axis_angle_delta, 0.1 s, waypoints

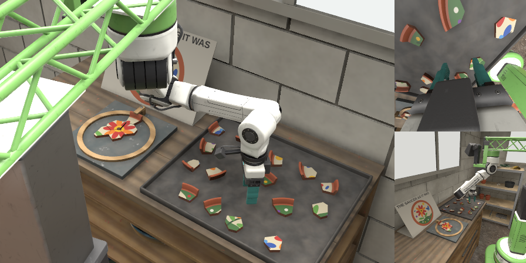R 486 -221 938, 0 0 -100, -91 -42 0, 58. Base. Camera -504 -438 1970, 72 27 -63, 36 -93 1

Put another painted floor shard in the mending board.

position: -7.5 -8.3 -1.0; rotation: 0.00 0.01 -1.00 1.0
base: 0.0 0.0 0.0
